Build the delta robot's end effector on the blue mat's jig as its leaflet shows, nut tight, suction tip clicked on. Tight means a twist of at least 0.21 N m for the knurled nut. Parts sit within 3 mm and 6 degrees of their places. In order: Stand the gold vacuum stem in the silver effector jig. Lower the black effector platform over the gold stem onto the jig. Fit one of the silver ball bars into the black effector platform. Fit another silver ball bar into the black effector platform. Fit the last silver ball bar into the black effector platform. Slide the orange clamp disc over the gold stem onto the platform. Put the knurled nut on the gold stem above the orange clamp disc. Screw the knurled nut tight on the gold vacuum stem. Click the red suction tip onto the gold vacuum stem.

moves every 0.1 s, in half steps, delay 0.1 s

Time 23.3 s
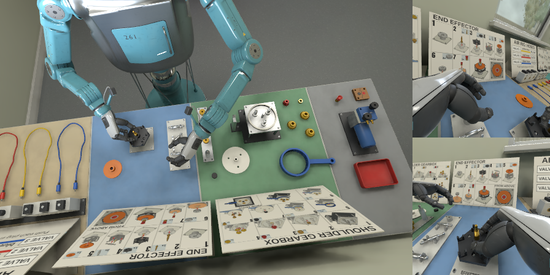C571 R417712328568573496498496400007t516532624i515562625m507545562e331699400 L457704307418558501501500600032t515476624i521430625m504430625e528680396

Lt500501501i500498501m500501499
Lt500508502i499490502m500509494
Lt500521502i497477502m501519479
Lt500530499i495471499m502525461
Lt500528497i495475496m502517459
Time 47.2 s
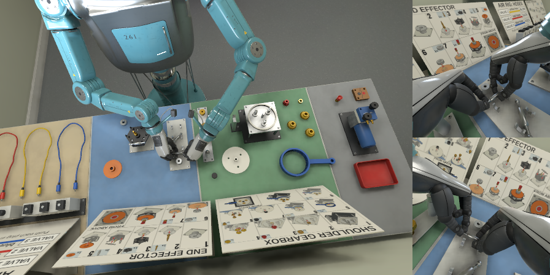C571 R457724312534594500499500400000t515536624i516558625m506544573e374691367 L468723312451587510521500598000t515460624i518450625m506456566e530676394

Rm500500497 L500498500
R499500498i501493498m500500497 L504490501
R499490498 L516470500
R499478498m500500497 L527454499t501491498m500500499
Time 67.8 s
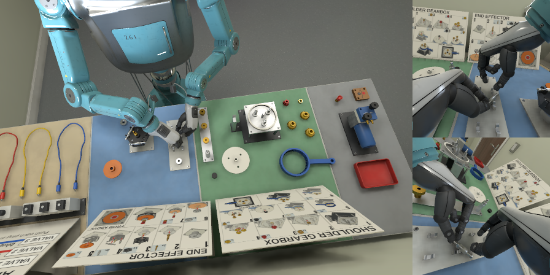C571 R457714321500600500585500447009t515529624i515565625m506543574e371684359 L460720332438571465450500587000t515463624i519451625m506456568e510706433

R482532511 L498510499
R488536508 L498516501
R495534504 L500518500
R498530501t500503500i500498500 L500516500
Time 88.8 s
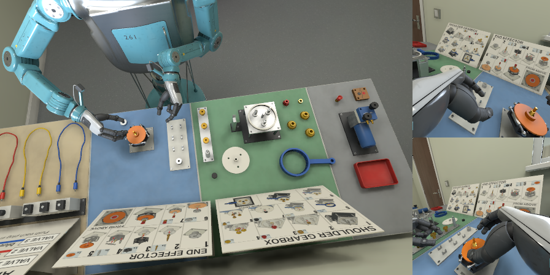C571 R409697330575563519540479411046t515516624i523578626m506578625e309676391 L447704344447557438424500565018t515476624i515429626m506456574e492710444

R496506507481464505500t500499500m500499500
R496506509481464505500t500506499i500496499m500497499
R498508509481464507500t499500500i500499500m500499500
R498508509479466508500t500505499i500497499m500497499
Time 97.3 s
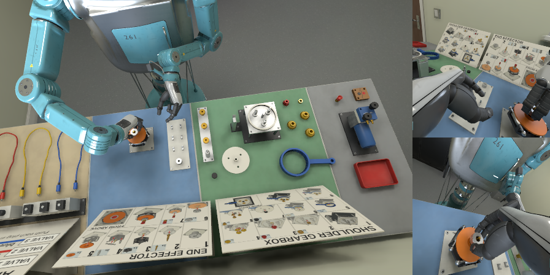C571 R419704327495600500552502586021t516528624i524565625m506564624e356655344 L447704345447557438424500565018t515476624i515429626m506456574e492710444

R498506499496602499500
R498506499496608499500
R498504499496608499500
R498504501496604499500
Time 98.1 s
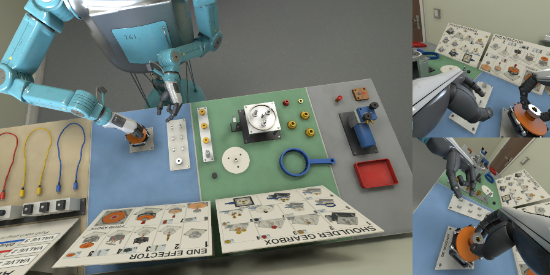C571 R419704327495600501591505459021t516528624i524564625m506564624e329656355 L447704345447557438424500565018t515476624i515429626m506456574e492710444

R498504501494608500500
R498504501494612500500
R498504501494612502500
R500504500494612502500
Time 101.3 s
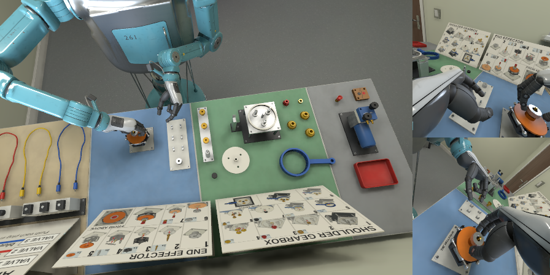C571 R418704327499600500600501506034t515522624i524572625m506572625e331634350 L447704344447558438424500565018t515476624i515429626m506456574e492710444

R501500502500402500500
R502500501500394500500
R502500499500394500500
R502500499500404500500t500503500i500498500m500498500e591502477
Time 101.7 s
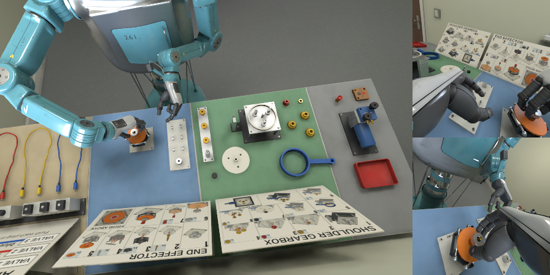C571 R418704327500600500571500570034t515522624i524572625m506572625e342643345 L447704344447557438424500565018t515476624i515429626m506456574e492710444

R500500500500426500500t500504500i500496500m500496500
R500500500499448502500
R498502501499470502500t500504500i500496500m500496500
Rt500499500i500499500m500499500
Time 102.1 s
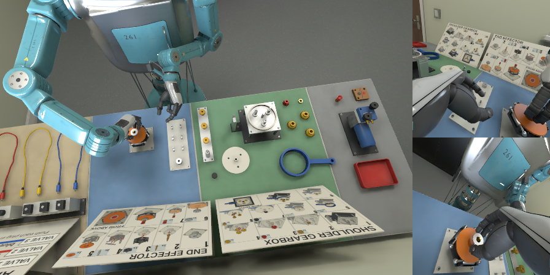C571 R418704328500600500530499595028t516525624i523568625m506568625e357644342 L447704344447557438424500565018t515476624i515429626m506456574e492710444

R500500500498512501500t500503500
R500500500498538501500t500509498i500498499m500498499
R500502500500566500500t500512497i500496499m500496498e439496511
R498502499500586500500t500508498i500497499m500497499
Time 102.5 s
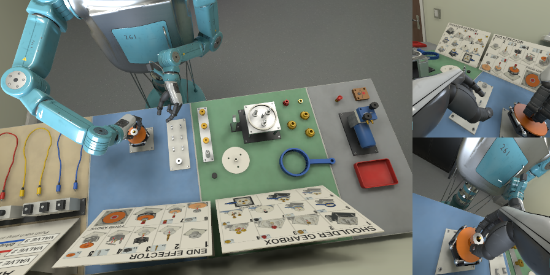C571 R418704328500600500544500590024t515528624i524567625m506567625e355644342 L447704344447557438424500565018t515476624i515429626m506456574e492710444

R498500501500596500500t501507498i499497499m500496499
R500500500500598500500t502509498i499496499e416486527
R500500500499598498500t503511497i499495499m500494498
R500500500499596498500t503512497
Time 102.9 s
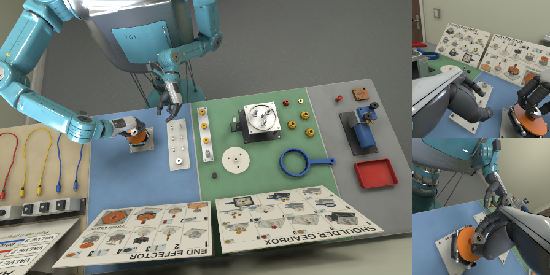C571 R418704327499600500591501542023t514528624i524566624m506567624e339642346 L447704344447557438424500565018t515476624i515429626m506456574e492710444

R500500500499588498500e458464520
R500500500499578498500t502514496i499493498m500493498
R501500502499572498500e484482509
R501500502502570499500
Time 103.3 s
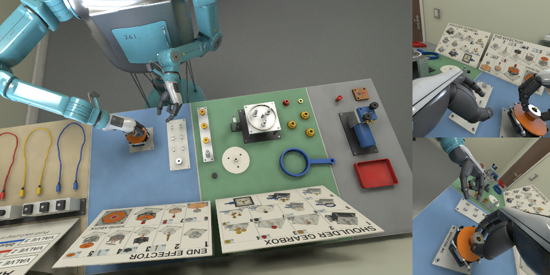C571 R418705327499600499598501482022t515529624i524566625m507566624e330635351 L447704344447557438424500565018t515476624i515429626m506456574e492710444

R501500502502570499500
R500500500500578500500
R500500500500590500500
R500500500500598500500
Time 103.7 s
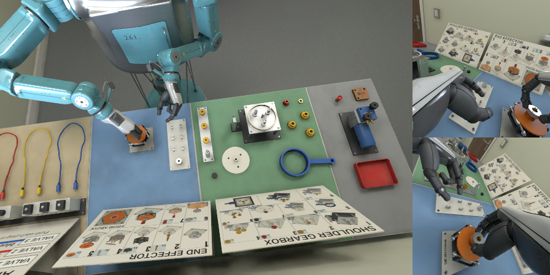C571 R418705328500600500575501434022t515529623i524566624m507566624e329638351 L447704344447557438424500565018t515476624i515429626m506456574e492710444

R499500498498600501500
R499500498498600501500t504514497m499492498
R500500500500600500500e588524472
R500500500501600502500
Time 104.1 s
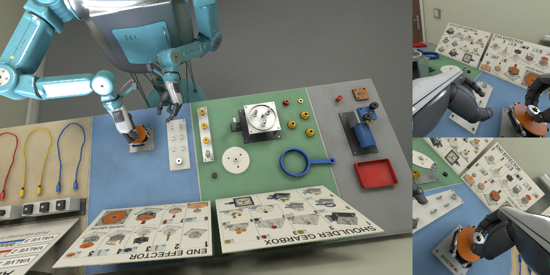C571 R418705328501600500515500401022t516529624i524566624m506566625e339646347 L447704344447557438424500565018t515476624i515429626m506456574e492710444

R500500500501600504500e598508479
R500500500501588502500e586484482
R500500500499566502500e567468486
R500500500501542502500t501513496i499493499m500494498e543474492
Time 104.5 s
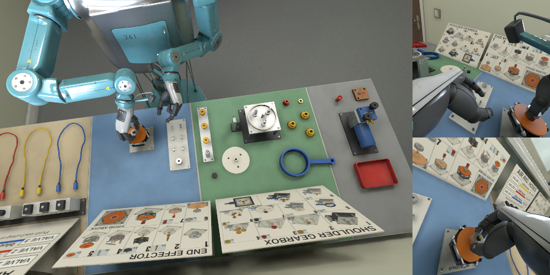C571 R419705328501600500452500412022t516529624i524566624m506565625e357646342 L447704344447557438424500565018t515476624i515429626m506456574e492709444

hold
hold
R498500501501500502500
Rt502512497i499495499m500495498
Rt501509498i499496499m500497499
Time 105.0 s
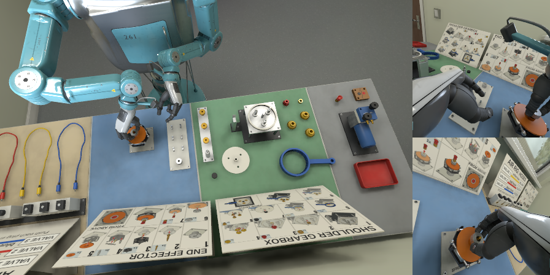C571 R419705328500600500441500419022t516528624i524565625m506565625e363643341 L447704344447557438424500565018t515476624i515429626m506456574e492709444

R500500500500496500500t500503500i500499500m500499500
R500500500500490500500t500499500i500501500m500501500e498482499
R500500500500478500500t500499500m500501500e489466497
R500502500500462500500t500499500i500502500m500502500
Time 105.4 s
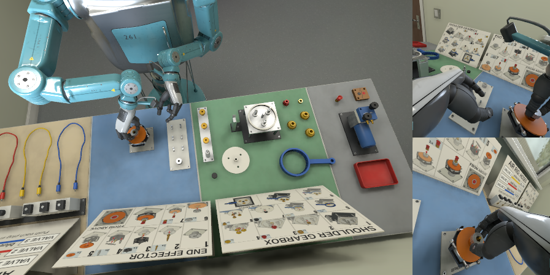C571 R419704328500600500444500417024t516527625i524566625m506566625e362642341 L447704344447557438424500565018t515476624i515429626m506456574e492709444

R498502501500436500500t500498500i500502500m500503500
R498500501500414500500t500496500i500504500m500504500
R498498501500400500500
R500500500500392500500
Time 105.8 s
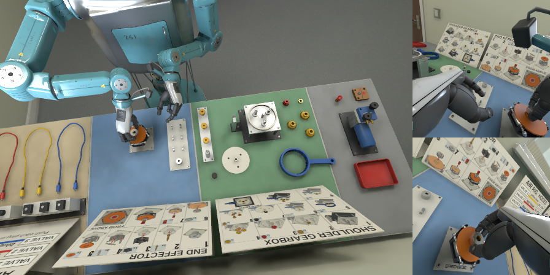C571 R418705328500600500483500401029t516525625i524569625m506569625e353637342 L447704344447557438424500565018t515476624i515429626m506456574e492710444

R500500500500388500500t499499500e405474533
R498500501502390499500
R500498500502400499500m501501500
R499500498501410498500e475456515
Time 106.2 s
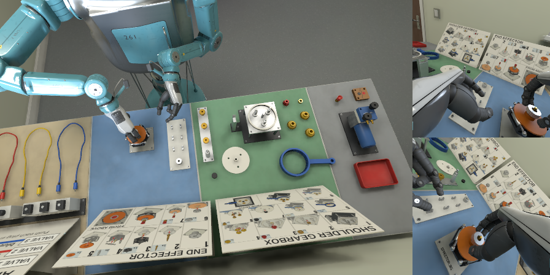C571 R418705328499600500558501418034t515522624i524571625m506571625e335632348 L447704344447557438424500565018t515476624i515429626m506456574e492710444

R499500498501420498500
R501498496501434498500
R501496496499448498500e514474498
R501498496498452501500e499516498
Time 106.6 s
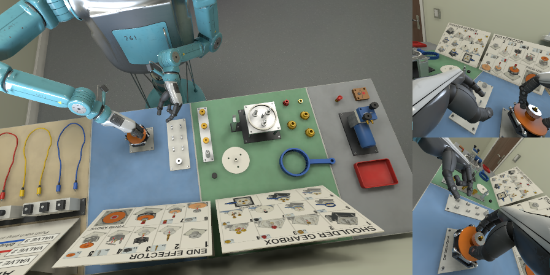C571 R418705328500600501593501464034t515522624i524571625m507572625e334622349 L447704344447557438424500565018t515476624i515429626m506456574e492710444

R499500498500452500500e485548500
R500502500500440500500e491578496
R500500500500424500500e504584493
R498500501500412500500
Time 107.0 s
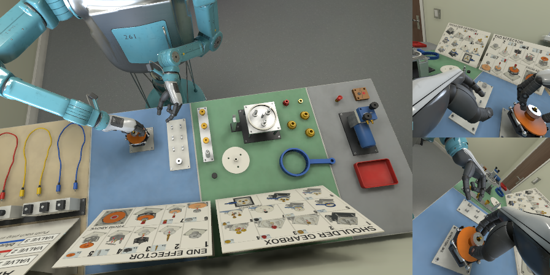C571 R418705327500600500600500500034t515522625i524571625m507572625e333630349 L447704344447557438424500565018t515476624i515429626m506456574e492710444

R500500500500402500500
R502500501500394500500
R502500501500394500500e595514469
R502500499500404500500t500504500i500497500m500497500
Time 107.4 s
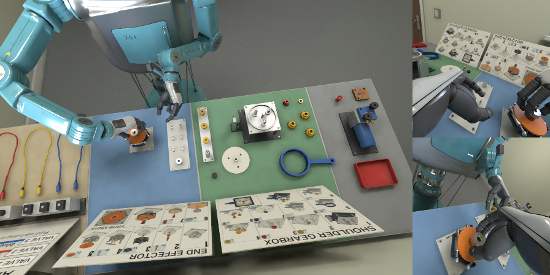C571 R418705328500600500577500563034t515522625i524571625m507572625e343641345 L447704344447557438424500565018t515476624i515429626m506456574e492710444

R499500498499426502500t500506500i500495500m500495500
R500502500499448502500i500495500
R500502500499470502500t499500500i500496500m500495500
Rt500504499i500499500m500499500
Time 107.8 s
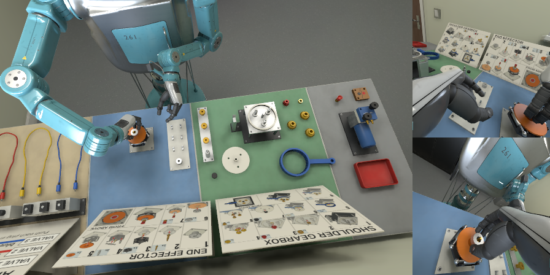C571 R418704328501600500532499595026t515526625i524567625m507568625e357642342 L447704344447557438424500565018t515476624i515429626m506456574e492710444

R500500500498512501500t500509498i499497499m500498499
R499500498498538501500t501516496i499495498m499497498e466492503
R498500499500566500500m499495498
R500500500500586500500t502515496i499493498m499493498
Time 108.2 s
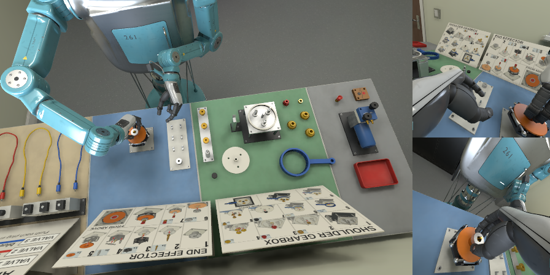C571 R418705328500600500539500592024t515528624i524566625m507567625e356642342 L447704344447557438424500565018t515476624i515429626m506456574e492710444

R500500500500596500500t502510498i499494499m500494499e413488524
R500500500500598500500t502512497i499493499m500493498
R500500500499600498500t502514496e427470529
R500500500499596498500t502515496i499493498m500493497
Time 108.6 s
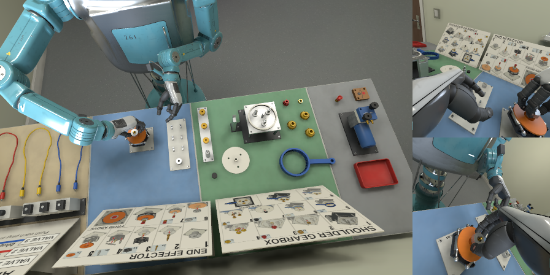C571 R418705327499600500587501549023t515528624i524565625m506567625e339639346 L447704344447557438424500565018t515476624i515429626m506456574e492710444

R498500501499580498500t501514496e471448514
R500500500499564498500t501512497i499494498m500494498
R499500498500556500500i499495499
R500500500502554499500e503458503
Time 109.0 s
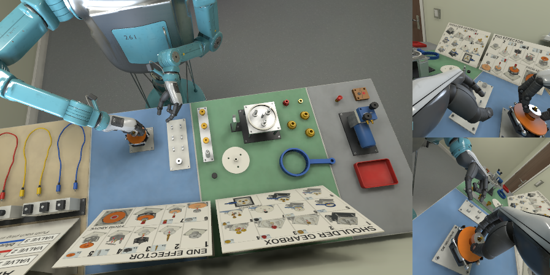C571 R418705328499600499600501493022t515528624i524565625m506566625e332630350 L447704345447557438424500565018t515476624i515429626m506456574e492710444

R500500500502556499500t501510498i499496499m500496499 Le502498499
R500500500500556500500t501507498i499496499
R500502500500560500500m500496499
R499500498500576500500t501508498
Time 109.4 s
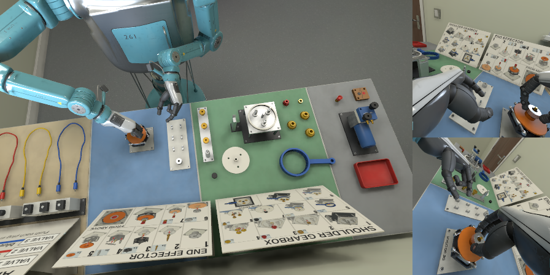C571 R418705328499600500589501455023t515528624i524566625m506567625e332627350 L447704345447557438424500565018t515476624i515429626m506456574e492710444

R499500498500592500500t501509498e527536484
R499500498498598499500t502512497i499494498m500494498
R499500498498600501500e569526471
R499500498500600500500
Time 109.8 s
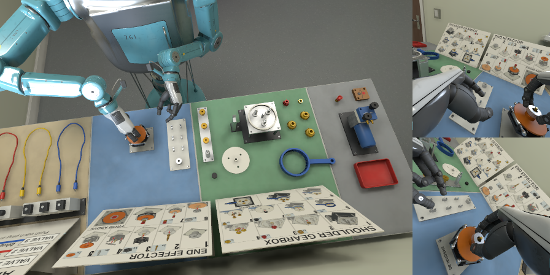C571 R418705328500600500548500412023t515528624i524566625m507567625e336634347 L447704344447557438424500565018t515476624i515429626m506456574e492710444

R500500500500600500500t501513497e588522473
R500500500500598500500m499494498
R500500500501594502500e587516486
R498500501501576502500e572490490
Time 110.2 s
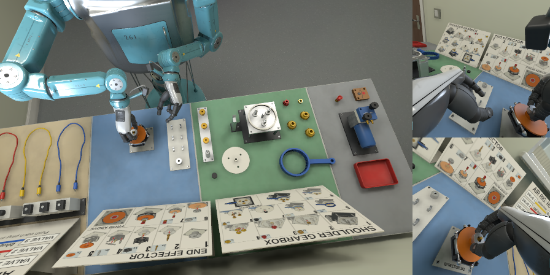C571 R419705328501600500478500402023t515528624i524565625m507567625e353640342 L447704344447558438424500565018t515476624i515429626m506456574e492710444

R499500502499552502500e552474494
R498500501498528501500t501510497i499495499m500495498
R498500501500510500500t500508498i500496499m500496498
hold
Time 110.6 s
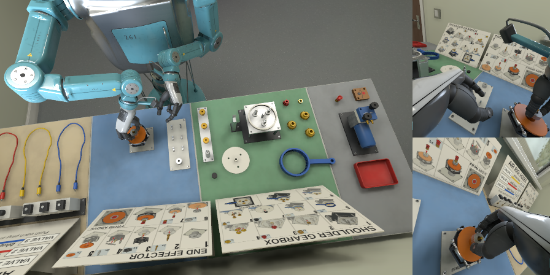C571 R419705328500600500441500419023t515528624i524565625m506567625e364638341 L447704344447557438424500565018t515476624i515429626m506456574e492710444

R500500500m500496499
Rt501511498i499495499m500495499
R500500500500498500500t500505499i499498500m500497500
R500500500500494500500t500499500i499500500m500500499
R500500500500484500500i500501500m500501500
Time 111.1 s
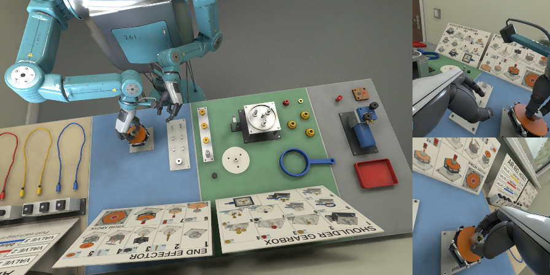C571 R419705328500600500441500419023t515528624i524566625m506567625e364638341 L447704344447557438424500565018t515476624i515429626m506456574e492710444

R500500500500470500500t500498500i500502500m500502500e482484501
R498500501500450500500t500498500i501502500m500503500
R498500501500426500500t500497500i500503500m500503500
R498500501500406500500t500496500i500503500e423472513
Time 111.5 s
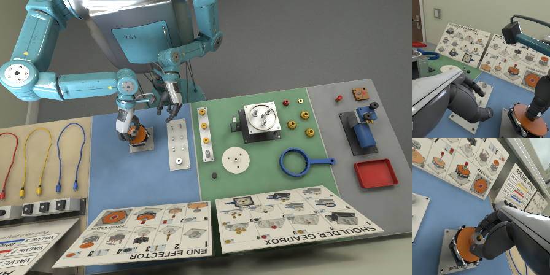C571 R419705328500600500460500408028t515526625i524568625m506569625e360635341 L447704344447557438424500565018t515476624i515429626m506456574e492710444

R500500500500394500500
R500500500500390500500i500502500m500501500e406472528
R500500500502388499500
R498498501502390499500e434466531
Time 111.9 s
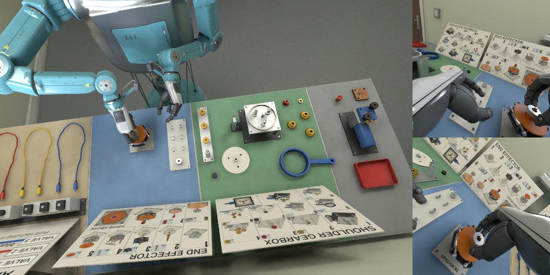C571 R418705328499600500531500405034t515522624i524571625m506571625e343630345 L447704344447557438424500565018t515476624i515429626m506456574e492710444

R498500501502398499500
R500500500501410498500e505434509
R501498498501436496500
R503496495499460498500
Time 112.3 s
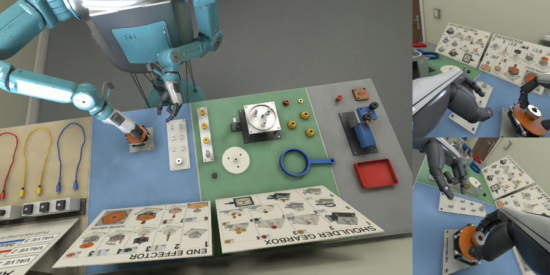C571 R418706329499600500587501451035t515522624i524572625m506572625e335620349 L447704344447557438424500565018t515476624i515429626m506456574e492710444

R499498498500470500500e537456498
R499498496500472500500e520480499
R501500496500472500500
R502502499500472500500
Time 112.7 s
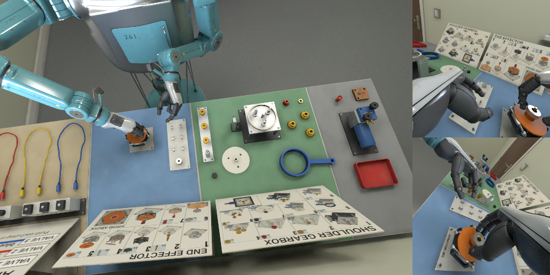C571 R418705328500600500597500474035t515522624i524572625m506572625e341611349 L447704344447557438424500565018t515476624i515429626m506456574e492709444

R498500501500470500500
R500500500500462500500e469572500
R500500500501440502500e481592497
R498500501500418500500
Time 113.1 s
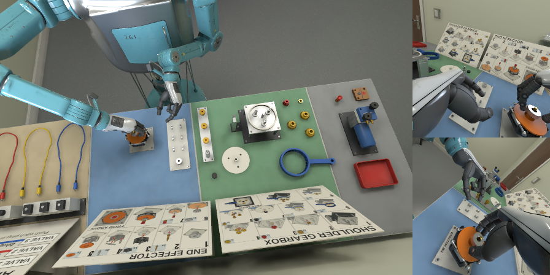C571 R419705328500600500600500497035t515522624i524572625m506572625e335624349 L447704345447557438424500565018t515476624i515429626m506456574e492709444

R498502501500402500500
R502500499500394500500e573536471
R502500499500394500500
R502500499500400500500t500503500i500498500m500499500e591510477
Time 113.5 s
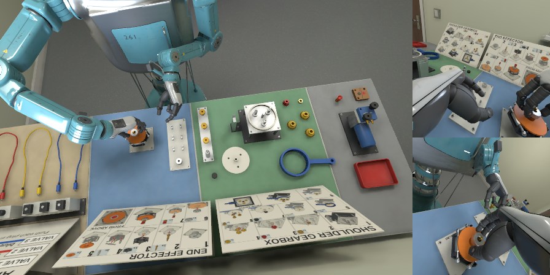C571 R418705328500600500581500559035t515522624i524572625m506572625e342638345 L447704344447557438424500565018t515476624i515429626m506456574e492710444

R500500500500418500500t500506500i500495500m500495500
R500500500499440502500
R500502500499464502500t500505500i500495500m500495500
R500500500499482502500t500502500i499500500m501500500
